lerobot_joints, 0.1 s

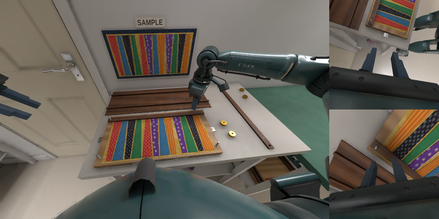R joints 98 47 -97 102 -85 88 5, 464 -206 72, 0 0 -100, -77 64 0, 34. L joints 135 83 -120 102 -50 89 116, 384 342 193, 3 -57 -82, -100 -6 0, 35. Torso joints 335. Base. Head -8 45. Camera 110 -11 415, 70 -10 -71, -14 -99 0
{"right_j1.pos": 98.1, "right_j2.pos": 46.6, "right_j3.pos": -97.0, "right_j4.pos": 102.1, "right_j5.pos": -84.8, "right_j6.pos": 87.8, "right_j7.pos": 4.5, "right_grip.pos": 31, "left_j1.pos": 135.0, "left_j2.pos": 83.2, "left_j3.pos": -119.9, "left_j4.pos": 102.1, "left_j5.pos": -49.8, "left_j6.pos": 89.0, "left_j7.pos": 115.6, "left_grip.pos": 32, "t1.pos": 334.6, "forward.pos": 0.0, "left.pos": 0.0, "turn_left.pos": 0.0, "pan.pos": -8.0, "tilt.pos": 44.9}

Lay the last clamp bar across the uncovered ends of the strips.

{"right_j1.pos": 98.2, "right_j2.pos": 55.1, "right_j3.pos": -97.3, "right_j4.pos": 101.3, "right_j5.pos": -85.6, "right_j6.pos": 88.6, "right_j7.pos": 8.8, "right_grip.pos": 31, "left_j1.pos": 134.9, "left_j2.pos": 83.3, "left_j3.pos": -120.0, "left_j4.pos": 102.3, "left_j5.pos": -49.9, "left_j6.pos": 88.9, "left_j7.pos": 115.6, "left_grip.pos": 32, "t1.pos": 336.0, "forward.pos": 0.0, "left.pos": -0.1, "turn_left.pos": 0.0, "pan.pos": -8.0, "tilt.pos": 44.9}
